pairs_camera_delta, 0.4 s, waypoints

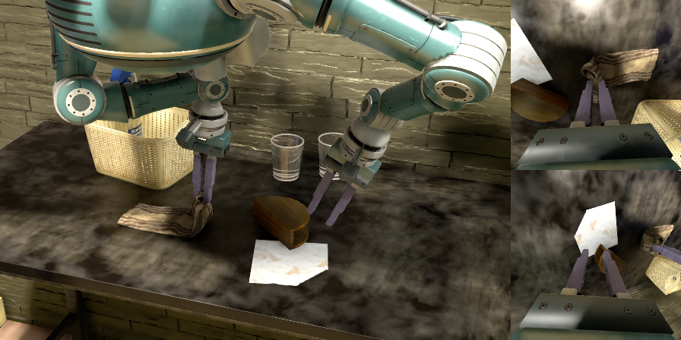R 116 73 1116, -34 72 60, -83 -53 16, 28. L -101 47 1235, -10 87 48, -94 -24 24, 10. Camera 682, 1 -89 -45

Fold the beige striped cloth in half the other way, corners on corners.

R: position x=+0 y=+0 z=+0 rotation rx=+0.0 ry=+0.0 rz=-0.1 | L: position x=-64 y=-35 z=+8 rotation rx=-1.1 ry=+1.2 rz=-2.5 grip=-2
